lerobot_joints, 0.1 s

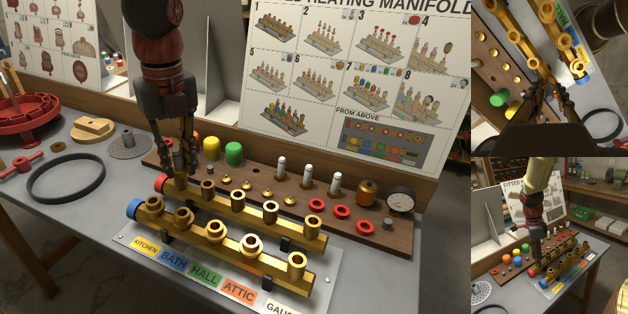R joints 15 13 39 99 0 29 122, 511 -123 959, 0 0 -100, -68 73 0, 25. Torso joints 325. Base. Camera 86 -332 1322, 78 17 -60, 21 -98 -2
{"j1.pos": 14.6, "j2.pos": 13.5, "j3.pos": 38.5, "j4.pos": 98.7, "j5.pos": 0.4, "j6.pos": 29.1, "j7.pos": 121.9, "grip.pos": 19, "t1.pos": 324.9, "forward.pos": 0.0, "left.pos": 0.0, "turn_left.pos": 0.0}

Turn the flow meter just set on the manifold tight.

{"j1.pos": 14.7, "j2.pos": 13.4, "j3.pos": 38.5, "j4.pos": 98.7, "j5.pos": 0.4, "j6.pos": 29.1, "j7.pos": 121.9, "grip.pos": 28, "t1.pos": 325.0, "forward.pos": 0.0, "left.pos": 0.0, "turn_left.pos": 0.0}
